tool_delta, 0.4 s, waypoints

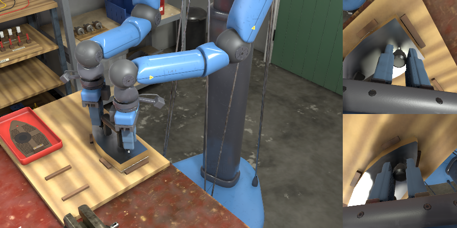R -236 748 1001, 0 100 0, 11 0 99, 24. L -127 747 888, 0 100 0, -12 0 -99, 23. Base. Camera 1623, -1 59 81, 100 1 0

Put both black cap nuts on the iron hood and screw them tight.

R500499507500500502490 L501500509500500501491 B500500500
